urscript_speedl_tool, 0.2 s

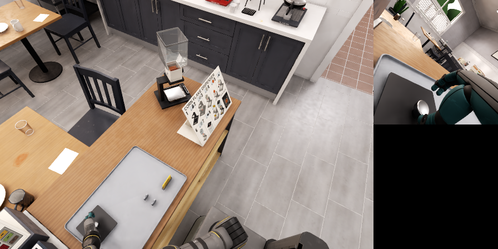R -415 1051 171, -12 96 27, -39 -29 87, 48, tips 13 9 104, 20 69 105, 5 70 105. Base. Camera 1991, 1 82 57, 100 -2 0

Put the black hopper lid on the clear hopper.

speedl(in_tool([-0.001, -0.016, 0.058, 0.00, 0.00, 0.00]), a=5)
rq_move(103)
set_thumb([0.000, 0.000, 0.000])
set_index([0.000, 0.000, 0.000])
set_middle([0.000, 0.000, 0.000])
set_base([0.000, 0.000, 0.00])
